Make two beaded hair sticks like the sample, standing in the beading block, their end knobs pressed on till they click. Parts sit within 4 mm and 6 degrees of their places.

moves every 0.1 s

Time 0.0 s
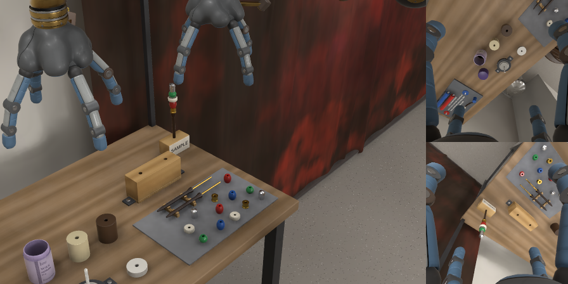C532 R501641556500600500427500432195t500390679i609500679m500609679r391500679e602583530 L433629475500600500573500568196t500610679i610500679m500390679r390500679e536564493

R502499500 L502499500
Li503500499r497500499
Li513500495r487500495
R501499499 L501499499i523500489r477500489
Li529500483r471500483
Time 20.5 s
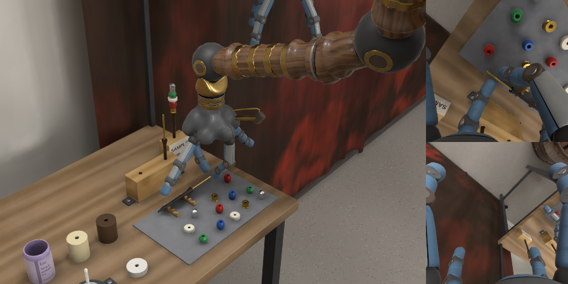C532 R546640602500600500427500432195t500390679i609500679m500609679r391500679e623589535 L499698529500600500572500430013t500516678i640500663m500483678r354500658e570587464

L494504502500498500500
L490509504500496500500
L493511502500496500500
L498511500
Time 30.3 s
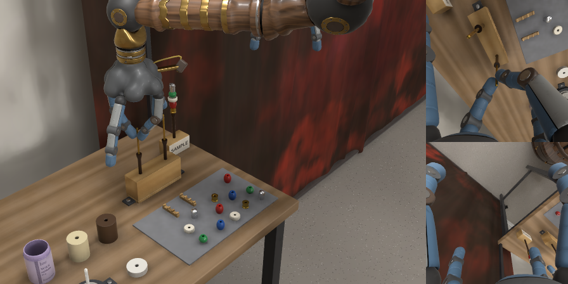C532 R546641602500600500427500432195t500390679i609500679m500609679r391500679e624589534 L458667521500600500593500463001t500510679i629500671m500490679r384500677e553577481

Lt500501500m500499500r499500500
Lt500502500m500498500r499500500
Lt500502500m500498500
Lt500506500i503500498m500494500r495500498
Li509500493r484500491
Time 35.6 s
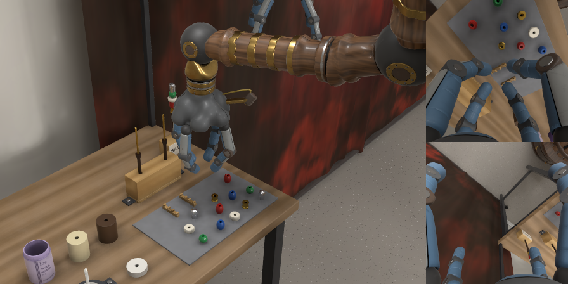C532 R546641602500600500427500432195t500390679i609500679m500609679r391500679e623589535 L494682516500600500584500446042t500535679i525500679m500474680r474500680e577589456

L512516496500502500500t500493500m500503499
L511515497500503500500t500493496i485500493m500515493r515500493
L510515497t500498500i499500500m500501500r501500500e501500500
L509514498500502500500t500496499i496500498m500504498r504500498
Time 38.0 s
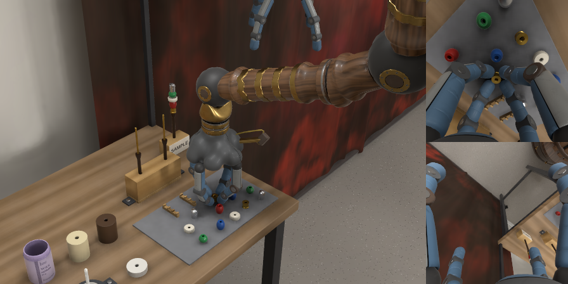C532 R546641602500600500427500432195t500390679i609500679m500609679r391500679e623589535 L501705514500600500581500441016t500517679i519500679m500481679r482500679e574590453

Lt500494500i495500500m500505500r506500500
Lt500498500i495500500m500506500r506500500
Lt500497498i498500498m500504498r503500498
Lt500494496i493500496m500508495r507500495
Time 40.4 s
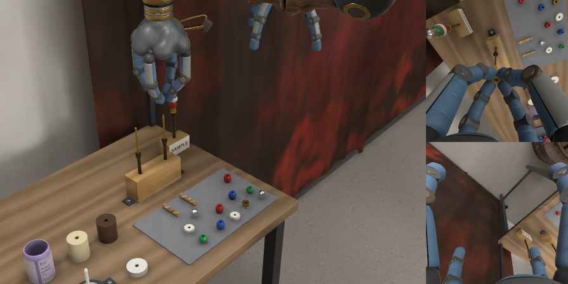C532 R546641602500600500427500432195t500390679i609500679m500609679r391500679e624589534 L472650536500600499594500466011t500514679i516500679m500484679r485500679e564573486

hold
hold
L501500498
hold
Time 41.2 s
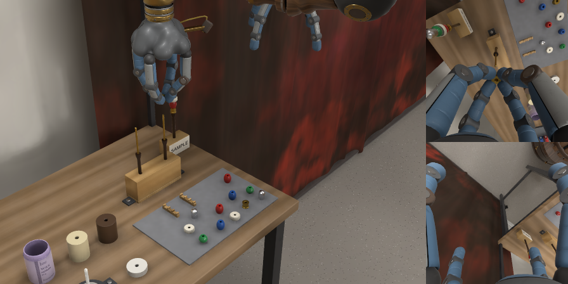C532 R546641602500600500427500432195t500390679i609500679m500609679r391500679e624589535 L472650536500600500594500465011t500514679i516500679m500484679r485500679e564573486

hold
L500506500
L500513500
L500516499
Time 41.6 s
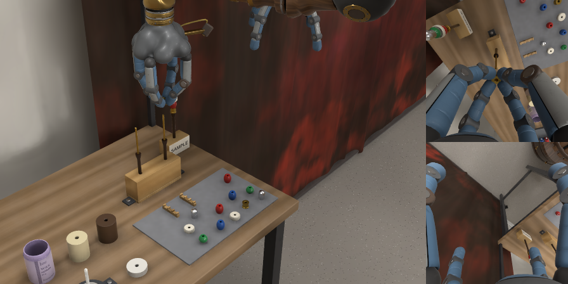C532 R546641602500600500427500432195t500390679i609500679m500609679r391500679e624589534 L472653536500600499594500465011t500514679i516500679m500484679r485500679e563574486

L500515499
L500513499e495498502
L500513498
L501517498
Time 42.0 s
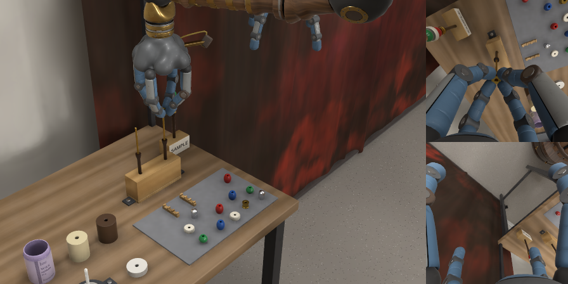C532 R546640602500600500427500432195t500390679i609500679m500609679r391500679e624589534 L472660536500600499594500465011t500514679i516500679m500484679r485500679e562574485

L500523498
L500527498
L500529498t500496498i493501496m501507496r505500497
L500523498
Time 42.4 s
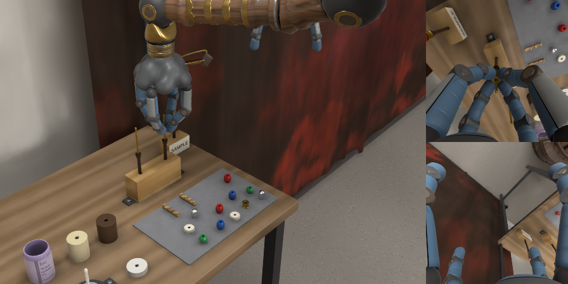C532 R546641602500600500427500432195t500390679i609500679m500609679r391500679e624589534 L472672536500600499594500465011t500514679i516500679m500484679r485500679e558576483

L500515498501500500500
L500507499
hold
hold
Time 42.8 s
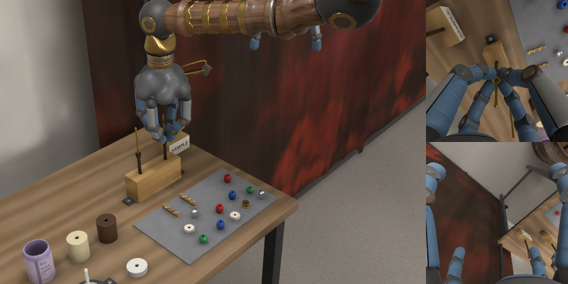C532 R546640602500600500427500432195t500390679i609500679m500609679r391500679e624589534 L471677536500600500594500465011t500514679i516500678m500484679r485500679e557576482

hold
hold
L500498498
hold
hold
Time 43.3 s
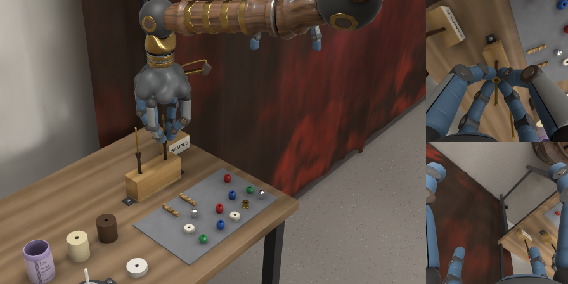C532 R546641602500600500427500432195t500390679i609500679m500609679r391500679e624589534 L471676536500600500594500465011t500514679i516500678m500484679r485500679e557576482

hold
Lt500498499i497500498m501503498r503500499
L500498499t500499500i499500500m500501500r501500500
Lt500501500i501500500m500499500r499500500
Lt500502500i502500500m500498500r498500500
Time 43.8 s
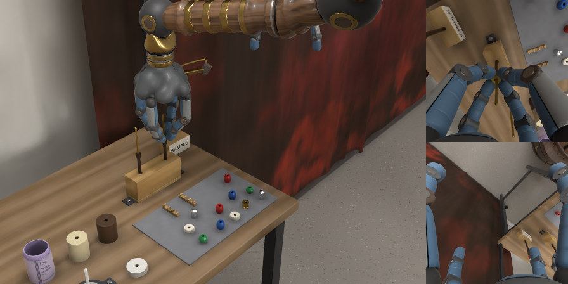C532 R546641602500600500427500432195t500390679i609500679m500609679r391500679e624589534 L471676536500600500594500465013t500516680i517500679m500483679r484500679e557576483

Lt500502499i502500499m500498499r498500499
Lt500503500i503500500m500497500r497500500
Lt500506500i505500500m500495500r495500500
Lt500505500i503500500m500497500
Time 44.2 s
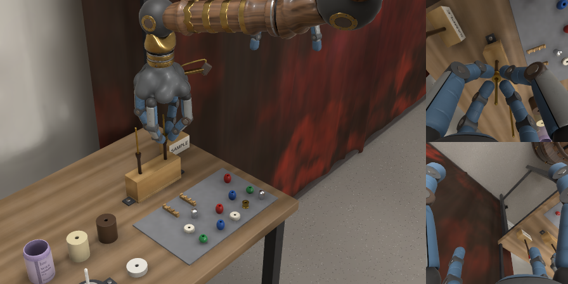C532 R546641602500600500427500432195t500390679i609500679m500609679r391500679e624589534 L471676536500600500594500465022t500521679i521500678m500479679r480500679e557576483

Li502500500m500498500
hold
L501494498
L501484498e503496506
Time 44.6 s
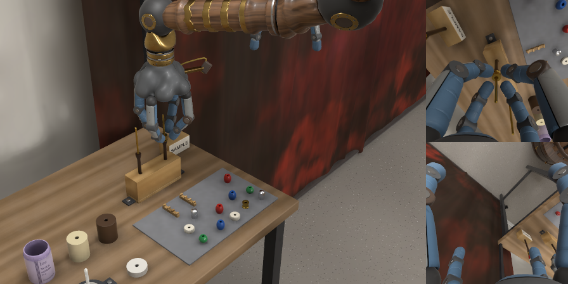C532 R546641602500600500427500432195t500390679i609500679m500609679r391500679e624589534 L471675536500600500594500465025t500522679i522500678m500478679r478500679e557576482

L500473499e506494508
L501462500500499500500e507493509
L503461497e508494507
L507469495500498500500
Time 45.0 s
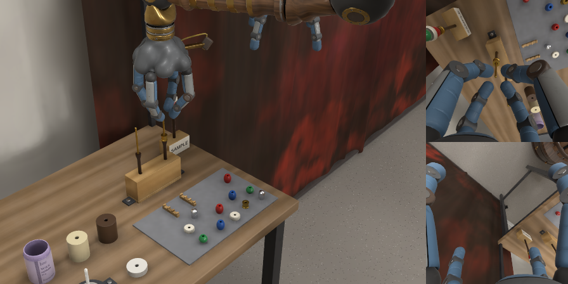C532 R546641602500600500427500432195t500390679i609500679m500609679r391500679e624589534 L472659535499600500594501467025t500522679i522500678m500478679r478500679e563574485

L515484490500497499500
L526502483499496499500
L534515479499495500500
L537522478500495500500e528513475
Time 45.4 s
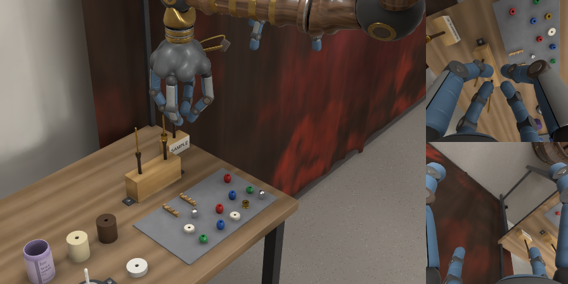C532 R546641602500600500427500432195t500390679i609500679m500609679r391500679e624589534 L484661529499600500596501473025t500522679i522500678m500478679r478500679e573579477

L537525477500495499500e526510477
L536527478499494499500e524508477
L535529479499494499500e523506478
L534530480500495499500e522504480
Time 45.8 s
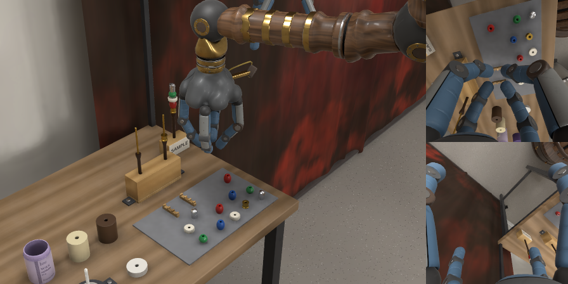C532 R546641602500600500427500432195t500390679i609500679m500609679r391500679e623589535 L500673519500600500598501482025t500522679i522500678m500478679r478500679e586583465

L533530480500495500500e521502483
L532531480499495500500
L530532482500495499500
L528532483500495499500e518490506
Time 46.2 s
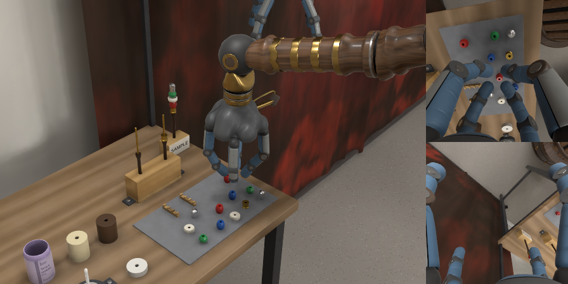C532 R546640602500600500427500432195t500390679i609500679m500609679r391500679e623589535 L514688511500600500599500489025t500522679i522500678m500478679r478500679e596583457

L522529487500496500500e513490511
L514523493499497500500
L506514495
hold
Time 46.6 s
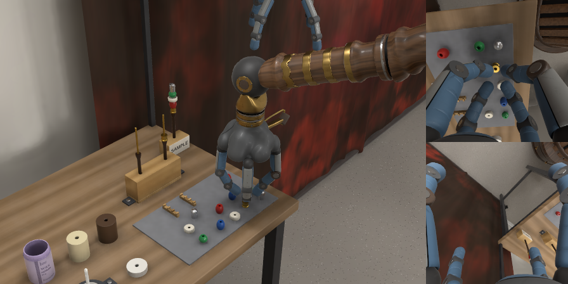C532 R546641602500600500427500432195t500390679i609500679m500609679r391500679e623589535 L519697508500600499600500493025t500522679i522500678m500478679r478500679e600580460

hold
hold
hold
L496498508t500501500i502500500m500499500r498500500
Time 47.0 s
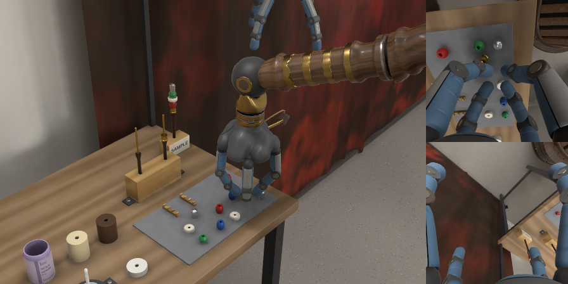C532 R546640602500600500427500432195t500390679i609500679m500609679r391500679e623589535 L519697508500600500600500493025t500522679i522500678m500478679r478500679e600580460

L492495519
L487491529
L484489536
L483491537501500500500
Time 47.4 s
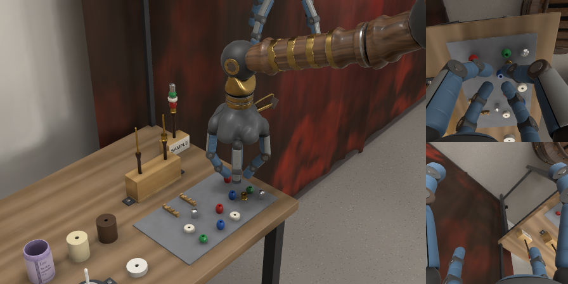C532 R546641602500600500427500432195t500390679i609500679m500609679r391500679e623589535 L513693523500600499600500493027t500523679i524500678m500477679r476500679e592580467

L485495534
L490504523
L495510511
L499508502
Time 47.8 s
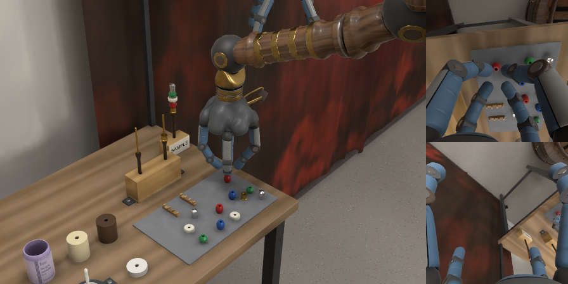C532 R546641602500600500427500432195t500390679i609500679m500609679r391500679e623589535 L509695532500600499600500493027t500523679i524500678m500477679r476500679e583578475

L500502499
hold
hold
L501506499
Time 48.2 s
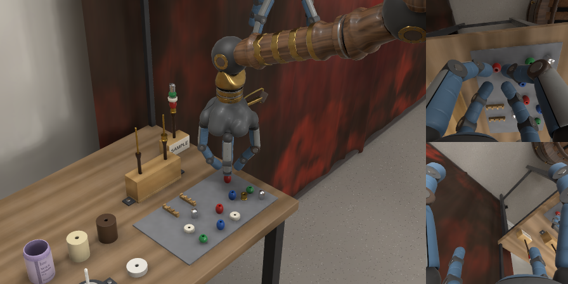C532 R546640602500600500427500432195t500390679i609500679m500609679r391500679e623589535 L509696532500600500600500493027t500523679i524500678m500477679r476500679e583578474

L501513499
L500516498
L499516498
L500513498
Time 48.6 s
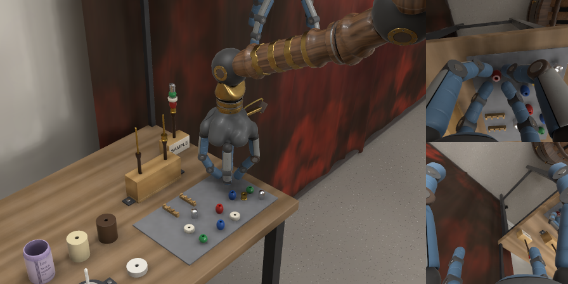C532 R546641602500600500427500432195t500390679i609500679m500609679r391500679e623589535 L509703532500600500600500493027t500523679i524500678m500477679r476500679e579579474

L500508498
L501503499
L500500499
hold
hold
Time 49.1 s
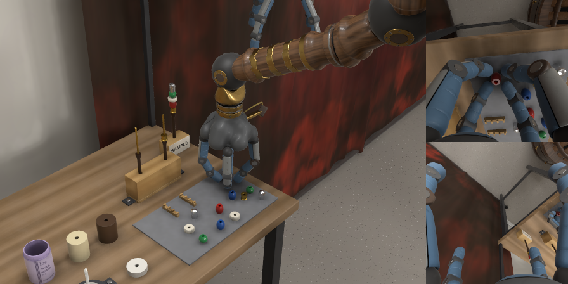C532 R546641602500600500427500432195t500390679i609500679m500609679r391500679e623589535 L509705532500600500600500493027t500523679i524500678m500477679r476500679e577580474

Lt500495500i496500500m500505500r505500500
hold
Lt500494500i496500500m500505500r506500500
Lt500495500i495500500m500505500r506500500
